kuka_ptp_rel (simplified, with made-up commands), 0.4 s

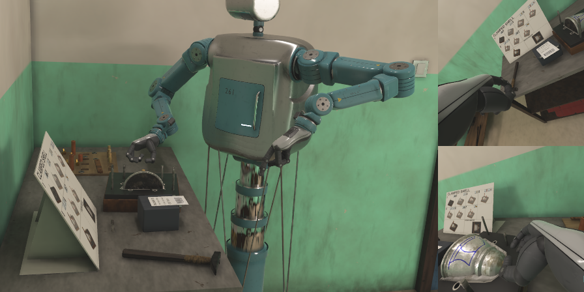R joints -7 55 -41 125 -31 -46 142, 386 -216 942, 51 59 -63, 78 -63 4, 11, tips 17 29 106, 18 66 108, 6 45 76. L joints 60 93 -75 128 62 -41 29, 380 359 1052, 0 0 -100, -95 30 0, 0, tips 33 -78 95, 29 -110 121, 5 -40 64. Torso joints 423. Base. Camera 1724 1170 1535, -76 -59 -26, -63 78 6

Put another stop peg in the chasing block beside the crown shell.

R: PTP_REL {A1 7.14, A2 9.90, A3 -3.24, A4 5.67, A5 16.74, A6 -5.60, A7 -16.16}
R: GRIP(10.7)
R: SET_middle({middle_x -0.1, middle_y -1.2, middle_z -1.1})
